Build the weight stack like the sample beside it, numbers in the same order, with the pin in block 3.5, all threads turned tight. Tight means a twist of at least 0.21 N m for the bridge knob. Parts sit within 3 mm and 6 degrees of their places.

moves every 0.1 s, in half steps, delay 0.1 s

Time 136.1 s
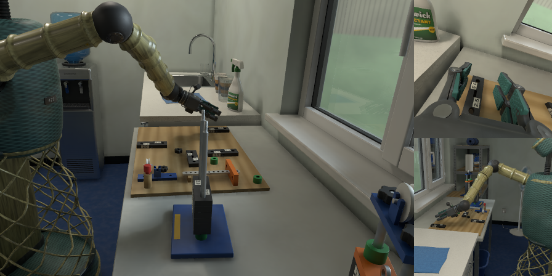C521 R511598596588546514516500401058e430503494

R506522501
R511542505
R515550506
R515548506
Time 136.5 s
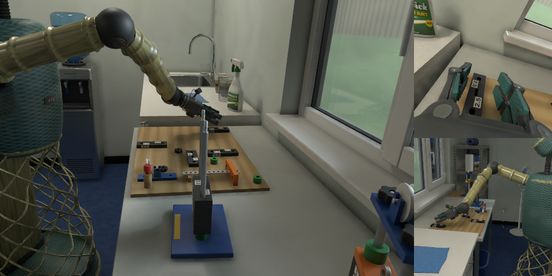C521 R513605597588546514516500401058e432509495

R511542505
R508534502
R504520499
R502506500
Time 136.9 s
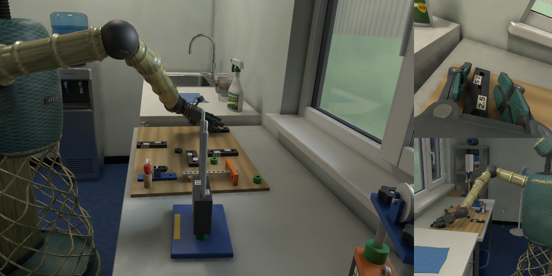C521 R515613598588546514516500401058e434516497

R500500500
R500500500500500500470
R500500500
hold
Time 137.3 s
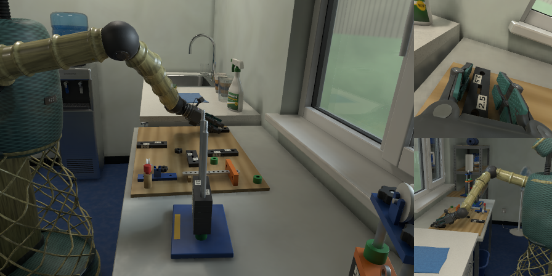C521 R515613598588546514516500401039e434516497

hold
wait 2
R498476500e494476501
R499448498
R497418487500502500500
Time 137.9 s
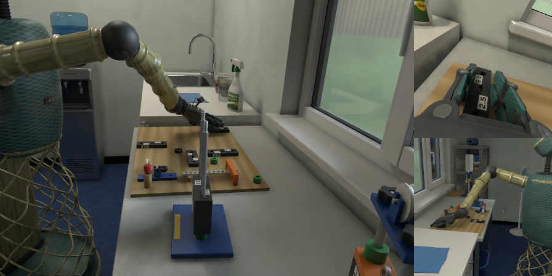C521 R515610598588546514516500401040e433511496

R490408471500508500500
R486416443499514498500e477432468
R483436422499520498500e476438462
R480450407498524500500e477450458
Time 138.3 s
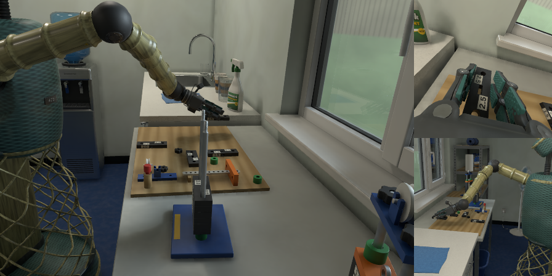C521 R513593589589545508509499400040e428498489

R478458399496528499500e475454455
R477460394496530499500e476456462
R477460394495532497500e475458466
R477460394493532496500e474460469
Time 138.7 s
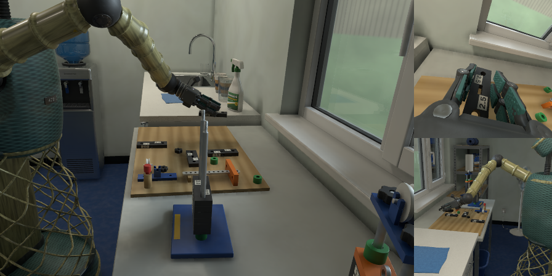C521 R509584567589545489489497401040e423488480

R477462394493532496500e476464472
R477460394490534498500e476464478
R475460394488536497500e477466482
R474462398486536497500e478468489
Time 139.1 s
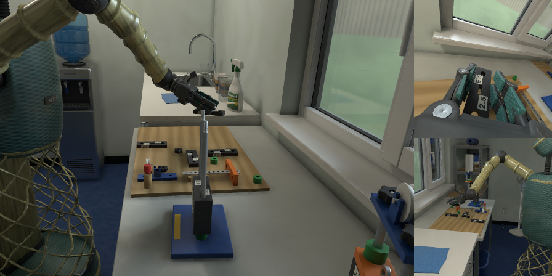C521 R504576544584541465466492406040e417480474

R478464400485536494500
R479466405483536494500
R478468409481536495500
R478468409481536495500
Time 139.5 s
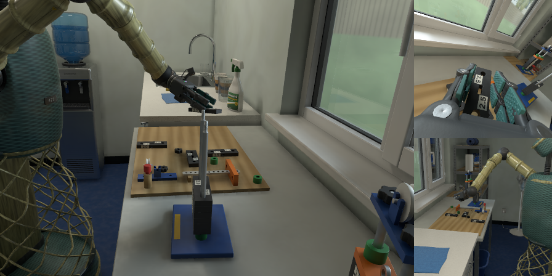C521 R500569523574533441443483419040e414475472

R476468406483536494500
R476470400487534495500e484480490
R475472394493534496500e472462504
R474470391497532495500e469460493
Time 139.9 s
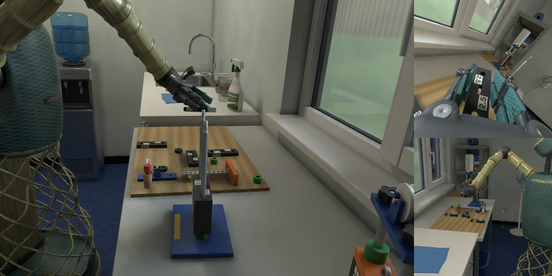C521 R495563502557524422425477438040e410470471

R473470395499530496500e468460488
R473474393501528494500e464460486
R474474391503526495500e464472467
R473474393507524496500e464482442
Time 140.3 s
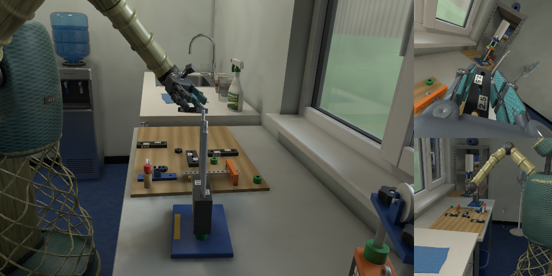C521 R490558479540522411413481455040e403463466

R474476391510522494500
R474478391510522494500
R473478393510522494500
R475478394512520493500
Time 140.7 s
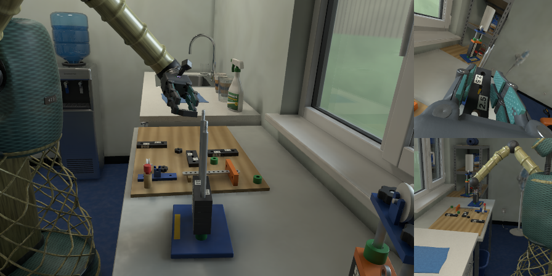C521 R484553456526527407406487469040e394460450

R475480396514518493500
R473480393516518493500
R475480396516518493500
R475480402514516493500
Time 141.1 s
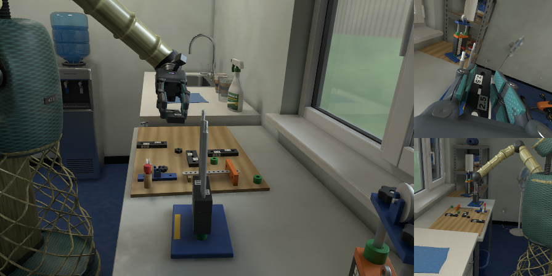C521 R479549433515537408402494482040e383460433

R478482409512514494500
R481484430510512494500
R488488454507508496500
R494492480502504499500
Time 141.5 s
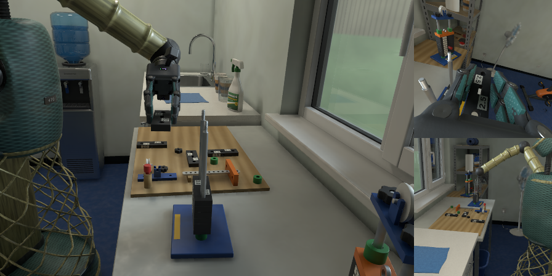C521 R475546415508545411400500492040e374462423

hold
R500496502500500500500
hold
hold
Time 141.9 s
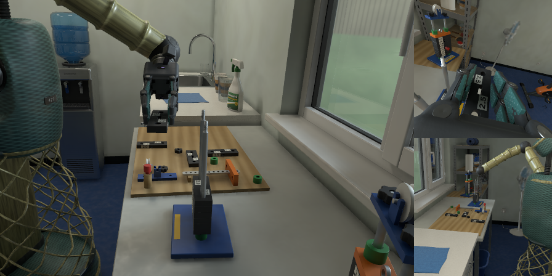C521 R475546413507545411400500493040e373462422

hold
hold
hold
hold
